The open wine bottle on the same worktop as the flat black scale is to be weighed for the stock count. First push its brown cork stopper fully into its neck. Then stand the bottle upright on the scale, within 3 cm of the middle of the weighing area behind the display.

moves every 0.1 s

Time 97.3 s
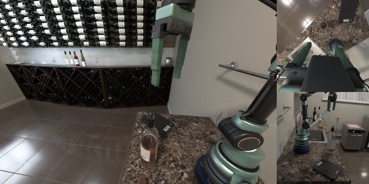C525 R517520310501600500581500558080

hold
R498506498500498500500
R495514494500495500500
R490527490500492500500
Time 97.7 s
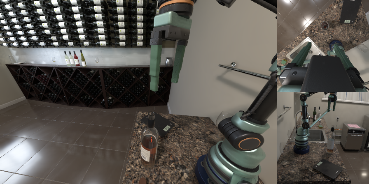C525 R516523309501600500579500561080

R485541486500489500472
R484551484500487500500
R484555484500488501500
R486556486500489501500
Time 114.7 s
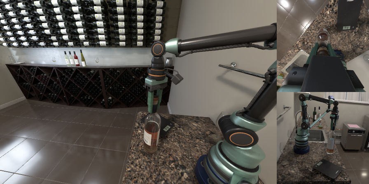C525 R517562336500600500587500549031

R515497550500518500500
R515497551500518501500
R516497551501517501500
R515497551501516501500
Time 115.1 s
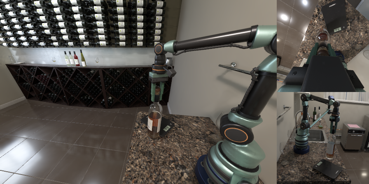C525 R524562358500600500597500524031

R515497552500515500500
R515497551500514500500
R515497548501513501500
R513497544501511501500
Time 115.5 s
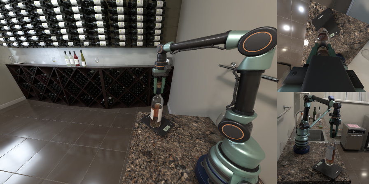C525 R531562379500600500600500503031

R510498535501508500500
R507500524500506500500
R503503513
R501505504
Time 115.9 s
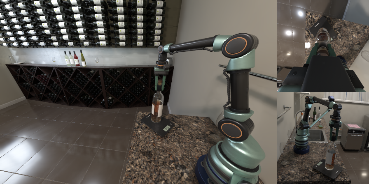C525 R535564391500600500600500494031

R500505500
R500503500500500500500
R500501500
hold
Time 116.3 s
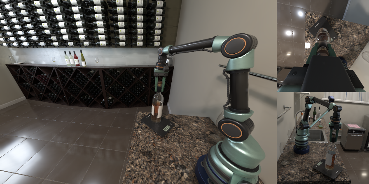C525 R535566391500600500600500494031

hold
R500497500
hold
hold
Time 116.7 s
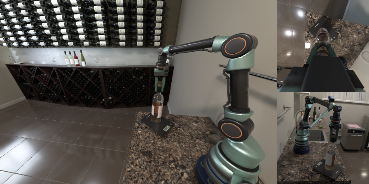C525 R535566391500600500600500494031

hold
hold
hold
hold
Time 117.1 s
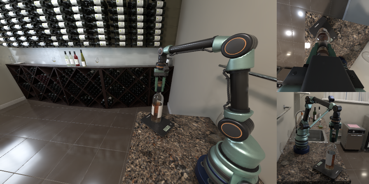C525 R535566391500600500600500494031

hold
R500500500500500500525
hold
hold
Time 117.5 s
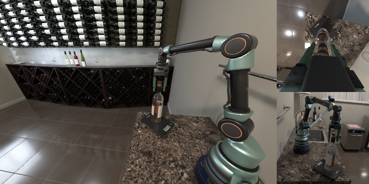C525 R535565391500600500600500494056

hold
R500500498500500500524
R500498492500499500500
R499494483500497500500
